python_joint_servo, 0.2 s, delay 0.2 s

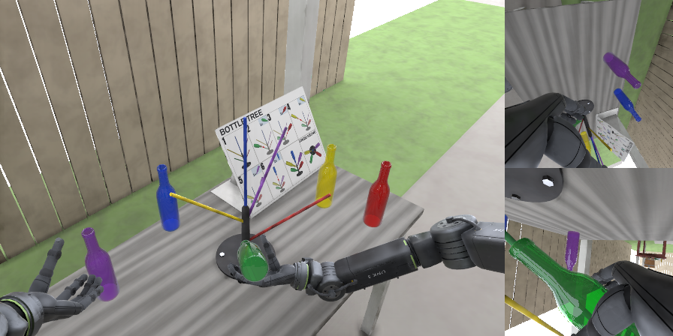R joints 44 30 -82 72 -113 -38 27, 623 -67 163, 77 17 62, 23 83 -51, 81, tips 12 -10 103, 18 89 104, 4 90 105, -10 90 102, -23 88 85. L joints 86 52 -84 58 141 -61 118, 683 275 369, 55 -83 12, 4 17 98, 81, tips 13 10 103, 18 -89 104, 3 -90 105, -11 -90 102, -24 -88 86. Torso joints 698. Base. Camera 182 381 876, 56 -58 -60, -72 -69 1
right.servo_j([0.765, 0.532, -1.434, 1.259, -1.981, -0.664, 0.476])
right.gripper.move(0.081)
right.move_thumb(0.012, -0.010, 0.103)
right.move_index(0.018, 0.089, 0.104)
right.move_middle(0.004, 0.090, 0.105)
right.move_ring(-0.010, 0.090, 0.102)
right.move_little(-0.023, 0.088, 0.085)
left.servo_j([1.495, 0.900, -1.462, 1.015, 2.460, -1.057, 2.060])
left.gripper.move(0.081)
left.move_thumb(0.013, 0.010, 0.103)
left.move_index(0.018, -0.089, 0.104)
left.move_middle(0.003, -0.090, 0.105)
left.move_ring(-0.011, -0.090, 0.102)
left.move_little(-0.024, -0.088, 0.086)
torso.move(0.698)
base.move(0.000, 0.000, 0.000)

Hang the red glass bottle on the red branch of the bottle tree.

right.servo_j([0.499, 0.628, -1.339, 1.501, -1.809, -0.747, 0.289])
right.move_thumb(0.013, -0.010, 0.103)
left.servo_j([1.494, 0.901, -1.461, 1.018, 2.461, -1.056, 2.059])
